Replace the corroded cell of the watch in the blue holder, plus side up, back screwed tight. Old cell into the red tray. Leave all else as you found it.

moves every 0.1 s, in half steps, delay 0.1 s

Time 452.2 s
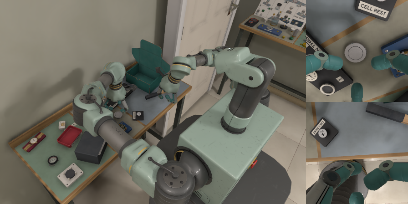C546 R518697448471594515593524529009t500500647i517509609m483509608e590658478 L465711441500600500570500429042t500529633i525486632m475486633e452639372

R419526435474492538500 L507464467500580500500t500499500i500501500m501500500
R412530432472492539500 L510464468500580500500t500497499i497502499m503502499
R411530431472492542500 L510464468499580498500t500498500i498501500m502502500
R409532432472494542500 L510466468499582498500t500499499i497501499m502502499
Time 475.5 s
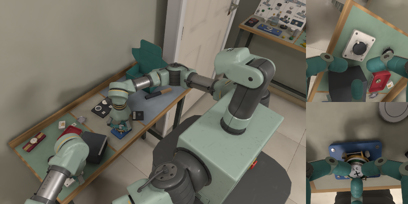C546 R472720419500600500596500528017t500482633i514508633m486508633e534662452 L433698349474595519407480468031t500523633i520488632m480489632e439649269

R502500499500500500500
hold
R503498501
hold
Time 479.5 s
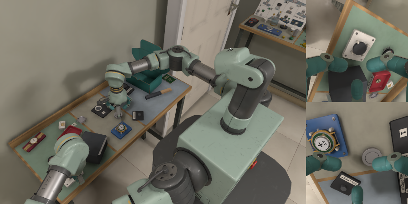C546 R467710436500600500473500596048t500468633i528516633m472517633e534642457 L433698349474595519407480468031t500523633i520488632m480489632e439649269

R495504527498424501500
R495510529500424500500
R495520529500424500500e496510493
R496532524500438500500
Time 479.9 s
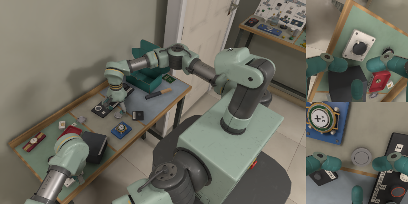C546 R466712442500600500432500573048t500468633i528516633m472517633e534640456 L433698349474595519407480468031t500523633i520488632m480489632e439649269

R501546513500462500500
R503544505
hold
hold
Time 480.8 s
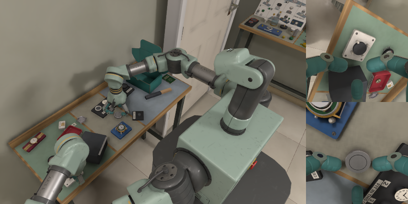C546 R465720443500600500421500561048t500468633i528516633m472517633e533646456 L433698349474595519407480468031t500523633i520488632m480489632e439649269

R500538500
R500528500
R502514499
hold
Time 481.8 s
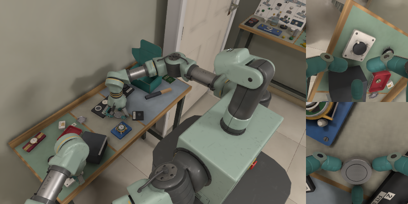C546 R465726443500600500421500561045t500470633i527515633m473515633e533650455 L433698349474595519407480468031t500523633i520488632m480489632e439649269

Ri495498500m505497500
Rt500503500i499500500m505497500
Rt500505498i497498498m503498498
Rt500509496i492495495m508496495
Rt500512494i486492491m513493491
R503496501i486492492m513493492
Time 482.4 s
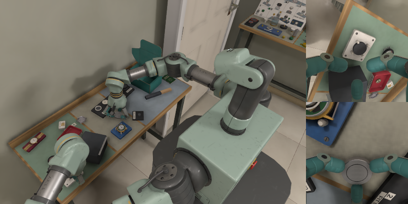C546 R465727443500600500421500561037t500473633i523514632m477513632e533650455 L433698349474595519407480468031t500523633i520488632m480489632e439649269

R502488499
R502476499
R502458499t500508496i491494496m509495496
R505446497500498500500
R509436480500490500500
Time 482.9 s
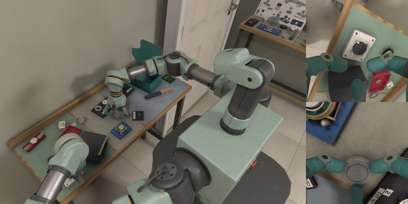C546 R465722443500600500421500561037t500473633i523514632m477513632e533646456 L433698350474595519407480468031t500523633i520488632m480489632e439649269

R517436459500476500500m509495495
R523450431500460500500
R528470414500450500500
R529486408500448500500e489492490
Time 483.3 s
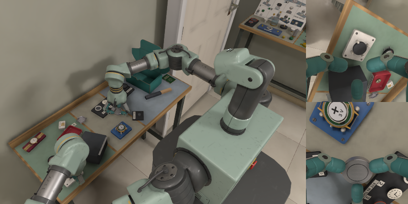C546 R467712435500600500412500547037t500474633i524514632m478513632e534639456 L433698349474595519407480468031t500523633i520488632m480489632e439649269

R527494419500454500500e488500489
R523502438499464498500e488504489
R515508457499476498500e487506487 L503496501
R509508477500486500500e493510493
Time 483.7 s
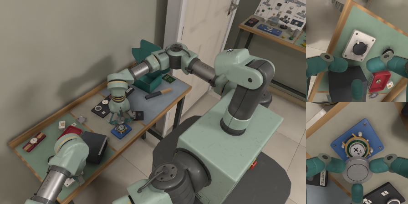C546 R471712422500600500403500523037t500474633i524514632m478513632e532639455 L433698349474595519407480468031t500523633i520488632m480489632e439650269

R505502490
hold
hold
hold
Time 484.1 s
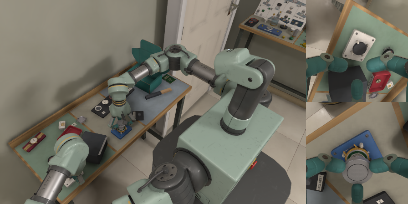C546 R472713419500600500401500517037t500474633i524514632m478513632e532640454 L433698349474595519407480468031t500523633i520488632m480489632e439649269

hold
R503510501
R503520501
R504528500
R503524501
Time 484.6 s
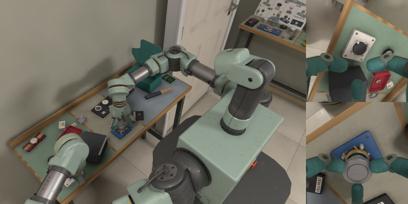C546 R472716419500600500401500517037t500474633i524514632m478513632e531642454 L433698349474595519407480468031t500523633i520488632m480489632e439649269

R503518501
R502512499
R502506499
R504504500500502500500
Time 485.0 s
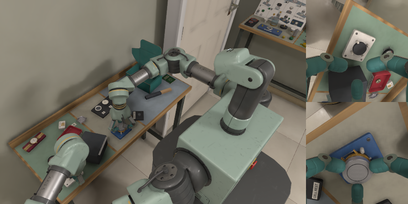C546 R472719419500600500401500517037t500474633i524514632m478513632e531644454 L433698349474595519407480468031t500523633i520488632m480489632e439649269

R504500500500510500500
R504500500500522500500
R503500501500544500500
R504500500500564500500
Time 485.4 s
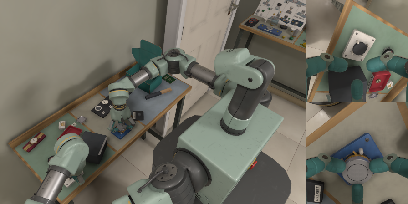C546 R472720419500600500404500529037t500474633i524514632m478514632e531645454 L433698349474595519407480468031t500523633i520488632m480489632e439649269

R504498500500590500500t500509495i489494494m509494495
R504498500500612500500t500510494i487493493m510493494e503534498
R503498501500624500500t500511493i486492492m512492493
R503500501500628500500t500510494i488493493m510493494
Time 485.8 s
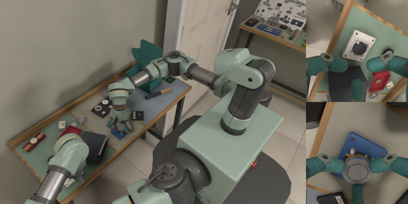C546 R472720419500600500441500580037t500474633i524514632m478514632e532649454 L433698349474595519407480468031t500523633i520488632m480489632e439649269

R502500499500628500500t500509495i489494494m508494495
R502500499500628500500
R502498499500628500500i488493494m510493495e503536493
R502498499500628500500t500511494i487492493m511493494
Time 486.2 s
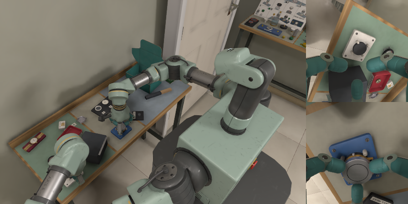C546 R472720419500600500516500599037t500474633i524514632m478513632e533654453 L433698349474595519407480468031t500523633i520488632m480489632e439649269

R502500499500628500500i486492492m512492493
R502500499501628502500
R502498499501628502500
R503498501501628502500e501516494
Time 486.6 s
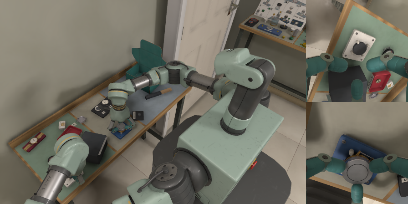C546 R471720419500600501582500557037t500474633i524514632m478513632e534660452 L433698349474595519407480468031t500523633i520488632m480489632e439649269

R503498501498628501500e498506497
R503498501500628500500e498500497
R503498501500628500500t500510495i488493494m510494495e498502497
R503498501500628500500t500509495i490494495m509494496e497504495
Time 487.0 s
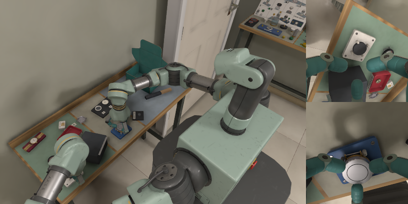C546 R471720419500600500600500490037t500474633i523514632m477513632e534661452 L433698349474595519407480468031t500523633i520488632m480489632e439649269

R503498501501628502500t500508495m508495496e498504497
R503500501500630500500t500509494i489494494m509494495e499500498
R504500502500630500500t500510494i488493493m511493494e497496499
R504500502500628500500t500511493i486492492m512492493
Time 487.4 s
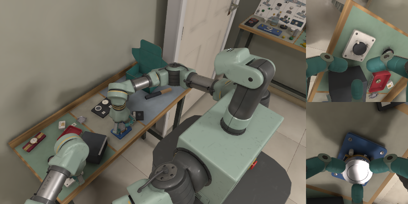C546 R471720419501600500554500416037t500474633i523514632m478514632e533661452 L433698349474595519407480468031t500523633i520488632m480489632e439649269

R504498502500628500500e498506497
R504498502500628500500e499502498
R504498502501628502500e499502498
R506498501501628502500t500510494i488493493m511493494e499502498
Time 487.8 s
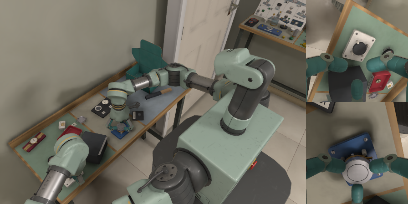C546 R471720419501600500477500403037t500474633i523514632m477514632e534662452 L433698349474595519407480468031t500523633i520488632m480489632e439649269

R506500501500630500500t500511494i486492492m512492493e499502498
R506500501500630500500
R504500500500628500500
R504500500500620500500
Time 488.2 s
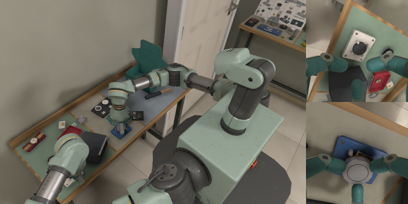C546 R472720419500600500414500449037t500474633i523514632m478514632e534664452 L433698349474595519407480468031t500523633i520488632m480489632e439649269

R504498500500584500500
hold
hold
R503498501500502500500
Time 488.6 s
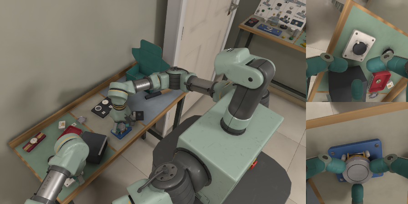C546 R472720419500600500401500484037t500474633i523514632m478514632e535667451 L433698349474595519407480468031t500523633i520488632m480489632e439649269

hold
Rt500508495i491494495m508494496
Rt500506496i492495496m507495496
R503500501500498500500t500502499i497498499m502498499
R503500501500494500500t500499500i501500500m499500500
R504500500500472500500t500498500i502501500m498501500
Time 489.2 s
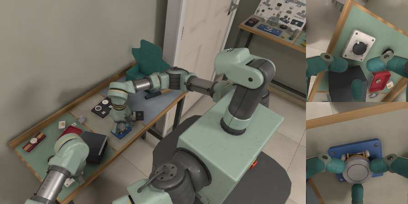C546 R472720419500600499401500483037t500473633i523514632m477513632e535667451 L433698349474595519407480468031t500523633i520488632m480489632e439649269

R504498500500446500500t500496500i503502500m497502500
R503498501500416500500i503502500m497502500
R503498501500394500500
R503496501500382500500
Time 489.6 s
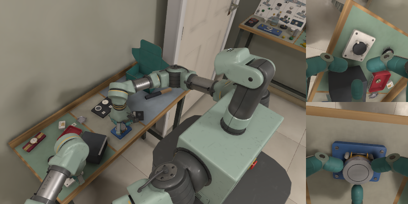C546 R472720419500600499419500441044t500470633i526516632m474515632e534663452 L433698349474595519407480468031t500523633i520488632m480489632e439649269

R502496499500378500500
R502496499500378500500
R502498499500378500500i500499500
R503498501500378500500
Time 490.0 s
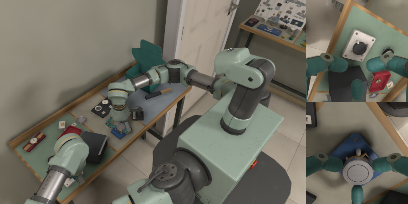C546 R472720419501600500482500402045t500470633i527516632m474516632e533656453 L433698349474595519407480468031t500523633i520488632m480489632e439649269

R504498500500378500500
R504496500500378500500
R504496500500378500500
R503496501498378501500
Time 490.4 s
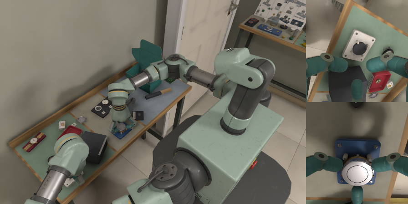C546 R472720419501600501555500417045t500469633i527515632m474516632e532650454 L433698349474595519407480468031t500523633i520488632m480489632e439649269

R503496501498378501500
R503498501500378500500
R504498500500378500500
R503498498500378500500
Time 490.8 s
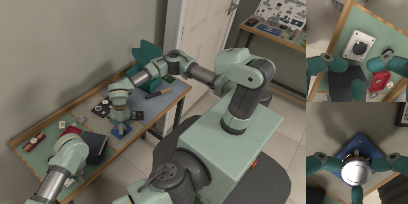C546 R472720419500600501598500478045t500469633i527515632m474516632e531644453 L433698349474595519407480468031t500523633i520488632m480489632e439649269

R502496499500378500500
R502496499500378500500
R503496501500378500500
R503498501498378501500e495486496
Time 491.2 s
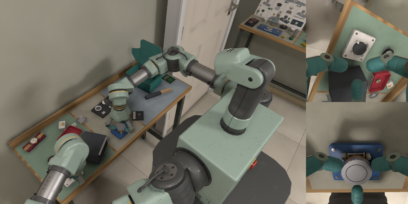C546 R472720419500600501585499552045t500469633i527515632m474516632e530639453 L433698349474595519407480468031t500523633i520488632m480489632e439649269

R503498501498378501500
R504498500500378500500
R503496501500378500500
R504496500500378500500
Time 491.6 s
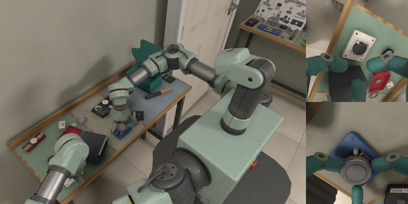C546 R472720419500600500525500597045t500469633i527515632m474516632e529636452 L433698349474595519407480468031t500523633i520488632m480489632e439649269

R503498501500378500500
R503498501500378500500
R502498499500378500500
R503498501500378500500
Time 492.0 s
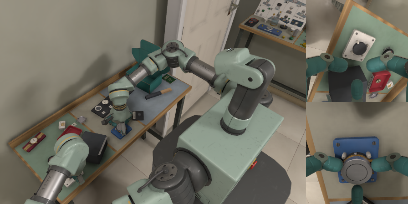C546 R472720419500600500451500587045t500469633i527515632m474516632e528633451 L433698349474595519407480468031t500523633i520488632m480489632e439649269

R503496501500376500500
R504498500500376500500
R503498498500384500500
R504498500500420500500
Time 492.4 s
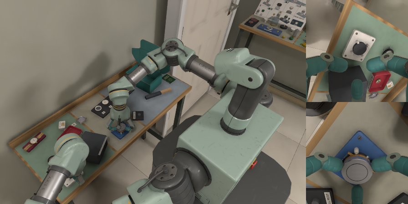C546 R472720419500600500404500530045t500469633i527515632m474516632e528630450 L433698349474595519407480468031t500523633i520488632m480489632e439649269

R503496501
hold
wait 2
R502498499t500503500i496498501m504497500
hold
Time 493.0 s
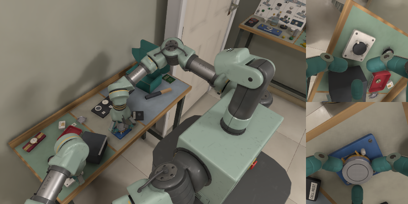C546 R472720419500600500401500513045t500470633i527515632m474516632e527630450 L433698349474595519407480468031t500523633i520488632m480489632e439649269

Rt500504500i496498500m504497500
R502498499498504501500t500501500i500501500m502499500
R502498499498520501500t500502499i497498498m503499499
R503498501500542500500t500504498i495497497m505498497
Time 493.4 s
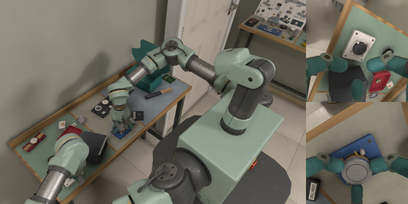C546 R471720419500600499401500515039t500472633i525514633m477514633e528630450 L433698349474595519407480468031t500523633i520488632m480489632e439649269

R504498500500578500500e503518505
R504500500500606500500i495497498m504497498
R504500500500624500500
R504500500500628500500
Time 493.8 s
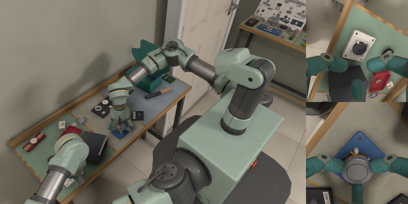C546 R472720419500600499415500552037t500473632i524513632m478514632e528632451 L433698349474595519407480468031t500523633i520488632m480489632e439649269

R503500498500630500500
R502500499500630500500
R502500499500630500500
R503500501500630500500
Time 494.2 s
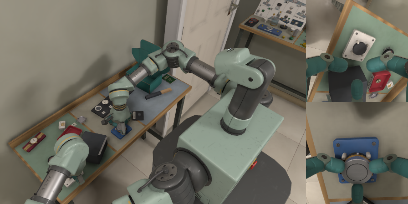C546 R472720419500600500489500599037t500473632i523513632m478514632e529635452 L433698349474595519407480468031t500523633i520488632m480489632e439649269

R503500501500630500500
R504500500500630500500
R503500501501630502500
R504500500501630502500
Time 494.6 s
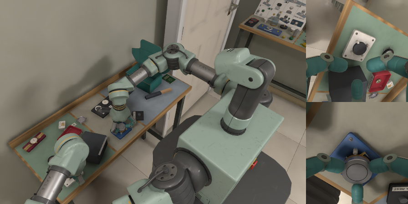C546 R472720419500600500564500577037t500473632i524513632m478514632e530638453 L433698349474595519407480468031t500523633i520488632m480489632e439649269

R503500501500630500500e503532501
R503500501500630500500
R503500501500632500500
R503500501500632500500
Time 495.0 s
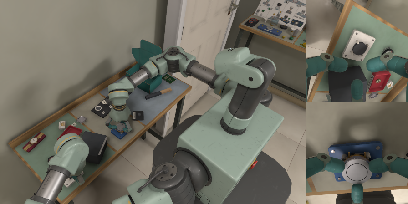C546 R471720419500600501600500506037t500473632i523513632m478513632e531643453 L433698349474595519407480468031t500523633i520488632m480489632e439649269

R503500501500630500500
R503500501500630500500
R504500500500630500500
R504500500500630500500
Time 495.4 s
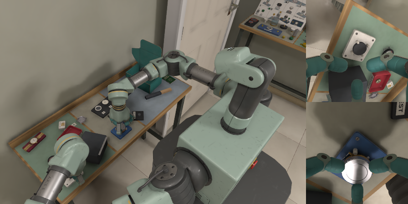C546 R471720419500600501573500431037t500473632i523513632m478513632e531648453 L433698349474595519407480468031t500523633i520488632m480489632e439649269

R506500501500630500500i496498499m503496498
R504500502500630500500e505540497
R504500502500630500500
R503500501500630500500
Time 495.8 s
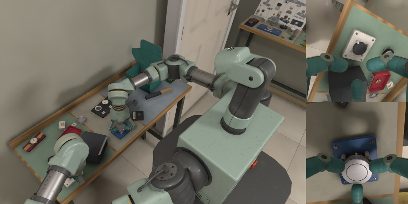C546 R471720419501600500500500400037t500473632i523513632m477513632e533655453 L433698349474595519407480468031t500523633i520488632m480489632e439649269

R503500501500630500500
R503500501500632500500
R504500500500632500500
R504502500500624500500
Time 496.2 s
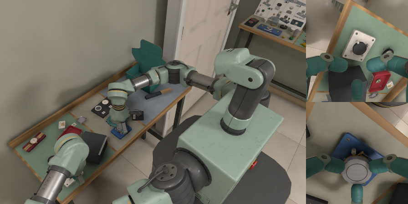C546 R471720419501600499435500424037t500473632i523513632m477513632e533659453 L433698349474595519407480468031t500523633i520488632m480489632e439649269

R503500501500584500500
R503500501500542500500
hold
hold
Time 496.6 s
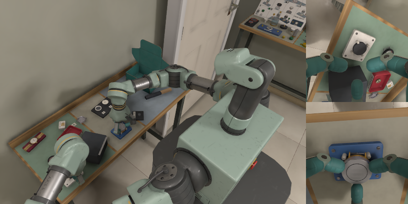C546 R471720419500600499404500472037t500473632i523513632m477513632e534664451 L433698349474595519407480468031t500523633i520488632m480489632e439649269

hold
R504500500500496500500t500502499i498499499m502498499
R504500500500492500500t500501500i499500500m501500500
R503500501500472500500t500498500i501501500m499501500
R503500501500446500500t500497500i503501500m497502500
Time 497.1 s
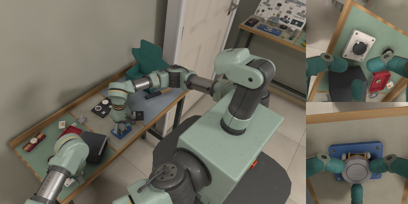C546 R472720419501600499404500471037t500473632i523514632m477513632e534664452 L433698349474595519407480468031t500523633i520488632m480489632e439649269

R503500501500412500500t500497500i503501500
R503500501501388502500t500498500
R503498501501374502500e492472503
R504496500500370500500
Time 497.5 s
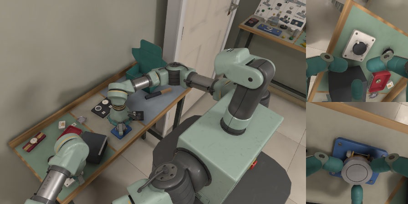C546 R471721419501600500434500425044t500470632i526515632m474515632e533659453 L433698349474595519407480468031t500523633i520488632m480489632e439649269

R504496500500370500500
R502496499500370500500
R502498499500370500500m499500500
R502496499500370500500
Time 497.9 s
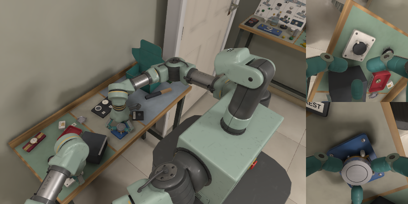C546 R472720419501600500509500400044t500469632i526515632m474515632e532652453 L433698349474595519407480468031t500523633i520488632m480489632e439649269

R503496501500372500500
R504496500500372500500
R504498500500370500500
R503498501500370500500
